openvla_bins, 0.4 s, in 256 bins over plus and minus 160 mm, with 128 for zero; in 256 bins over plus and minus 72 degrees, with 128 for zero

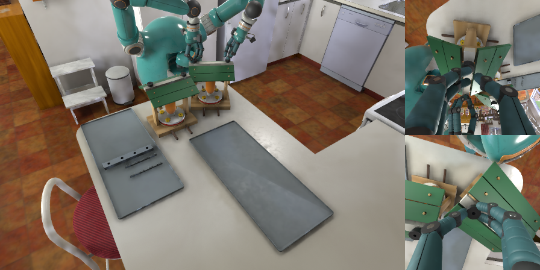R -41 -377 1279, 0 72 69, 66 -52 54, 15, tips 0 -17 144, 12 15 145, -12 17 146. L 126 -388 1266, -41 68 61, 8 69 -72, 4, tips 0 11 146, 12 -10 146, -12 -10 146. Base. Camera 874, 0 -72 -69

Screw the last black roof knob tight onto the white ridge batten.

128 132 124 127 125 125 0 128 127 129 128 129 129 128 130 129 128 128 128 128 128 128 12 128 128 128 128 128 128 128 128 128 128 128 128
